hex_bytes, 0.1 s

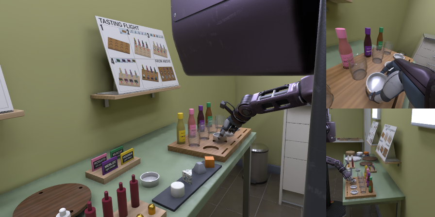R 232 275 851, -50 84 19, 34 0 94, 35, tips 13 8 105, 13 72 105, 5 38 53, -9 35 47, -18 35 43. Base. Camera 1178, -1 18 98, 100 4 0

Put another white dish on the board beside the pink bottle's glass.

7E67FC81A8147EC80DC22800800800800800800800800800800800800800800800800800800
